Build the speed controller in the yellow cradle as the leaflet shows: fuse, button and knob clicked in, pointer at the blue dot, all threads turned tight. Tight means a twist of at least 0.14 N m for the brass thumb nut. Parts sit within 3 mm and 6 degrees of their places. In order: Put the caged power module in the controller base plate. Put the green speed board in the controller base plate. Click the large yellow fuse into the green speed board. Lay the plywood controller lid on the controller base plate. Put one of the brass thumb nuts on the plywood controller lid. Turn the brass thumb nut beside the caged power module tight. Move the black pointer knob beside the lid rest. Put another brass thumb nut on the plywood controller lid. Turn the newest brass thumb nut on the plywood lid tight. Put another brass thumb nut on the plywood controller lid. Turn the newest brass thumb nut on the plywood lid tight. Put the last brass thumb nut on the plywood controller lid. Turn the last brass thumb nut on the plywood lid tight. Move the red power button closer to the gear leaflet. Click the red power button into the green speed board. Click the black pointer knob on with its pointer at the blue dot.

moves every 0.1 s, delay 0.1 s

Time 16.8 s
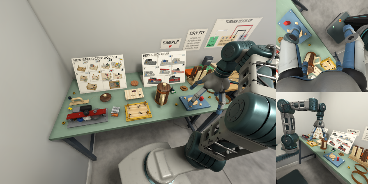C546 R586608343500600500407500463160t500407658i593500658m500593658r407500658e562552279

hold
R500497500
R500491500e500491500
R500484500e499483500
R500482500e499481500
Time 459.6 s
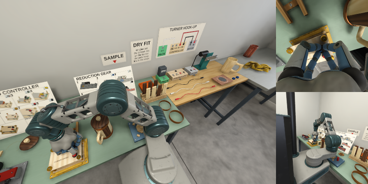C546 R407656296499600500571500430015t500484657i517500657m500518657r483500656e474567307

R500504501
R500500501
R500498500
R500497500
Rt500514493i478500488m500478488r519500489
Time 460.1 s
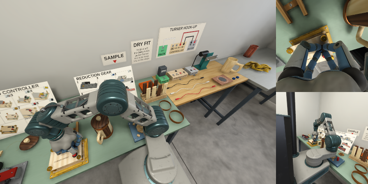C546 R408655296500600500571500430015t500484656i517500657m500518657r483500656e475567307

R500500500t500513494i479500489m500479489r519500490
hold
Ri479500488
hold
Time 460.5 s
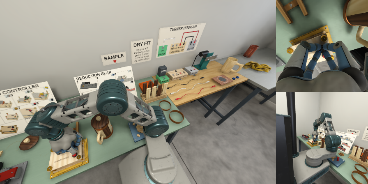C546 R408655296500600500571500430015t500484657i517500657m500518657r482500657e475567307

hold
Rt500507497i489500495m500489495r510500496
Rt500500499i500500501m500500499r500500499
Rt500498500i502500500m500502500r498500500
Rt500496500i504500500m500504500r496500500
Rt500491500i509500499m500508500r492500500
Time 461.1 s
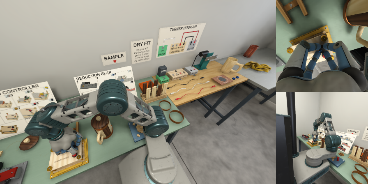C546 R408655296500600500571500429020t500481657i519500658m500520657r480500657e475567307

Ri509500499m500508500r491500500
Ri506500499m500505500r495500500
Ri502500500m500501500
R500497500
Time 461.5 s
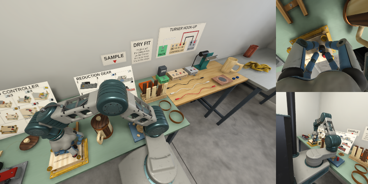C546 R407655296500600500571500430035t500473657i527500657m500528658r472500657e475567307

R501493500
R501488500
R500485500
R500484500
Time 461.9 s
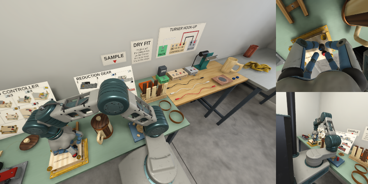C546 R408651296500600500571500429035t500473657i527500658m500527657r472500657e476566307

R500487500
R500491501
hold
hold
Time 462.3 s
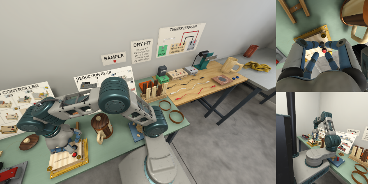C546 R408647296500600500571500429035t500473657i527500658m500527657r472500657e477565308

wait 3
R500495500t500487500i512500500m500513500r488500500
R500488499t500476500i524500500m500525500r476500500
R500481497t500467500i534500500m500534500r466500500e504499500
R500476495t500464500i539500500m500538500r462500500e503499499
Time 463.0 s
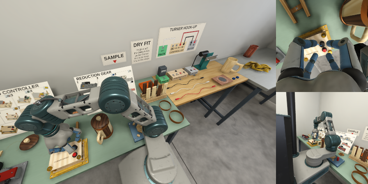C546 R408644296500600500571500429057t500461657i537500658m500537658r463500657e477564308

R500471491t500464500i540500499m500539499r461500500
R500469487t500468499i530500500m500530500r470500500
R500472486t500480499i522500499m500522499r478500499
R500478486m500512499
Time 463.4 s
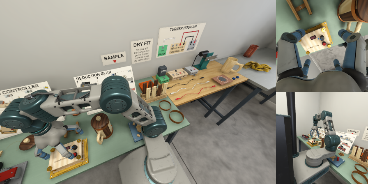C546 R407632292500600500571500429147t500416658i582500658m500582658r418500658e478563307

R500486488
R500493491
R500497495
hold
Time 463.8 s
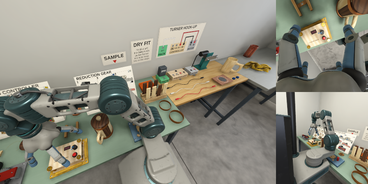C546 R408626287500600500571500429160t500407657i593500658m500594657r407500657e478562305

hold
hold
hold
hold
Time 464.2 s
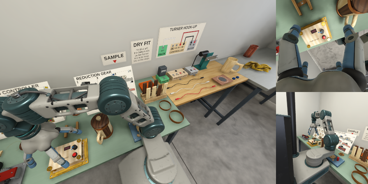C546 R407625287500600500571500430160t500407657i594500658m500594657r407500657e477562305

hold
hold
hold
hold
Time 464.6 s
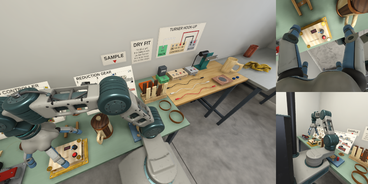C546 R408626287500600500571500430160t500407657i594500658m500594657r407500657e478562305

done
